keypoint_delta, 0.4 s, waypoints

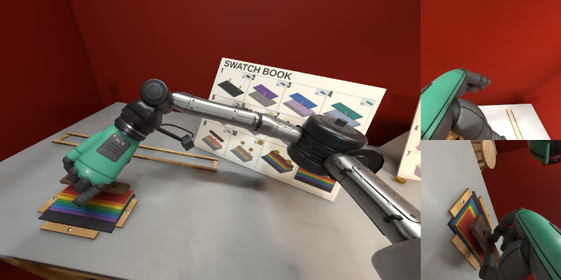R -205 270 182, -61 79 8, -11 2 -99, 8, tips 17 30 106, 18 63 108, 6 44 66, -10 42 59, -22 40 54. L -335 -83 -135, 20 36 91, 98 -10 -18, 96, tips 15 12 123, 21 -106 124, 4 -106 125, -13 -107 122, -28 -104 102. Base. Head -20 14. Camera 304, 8 57 82, 99 -13 0

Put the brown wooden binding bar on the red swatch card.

R500501499500501495501501504t500502499i500497499m500500500r500500499l500500500 L500500500 B500500500 E501500
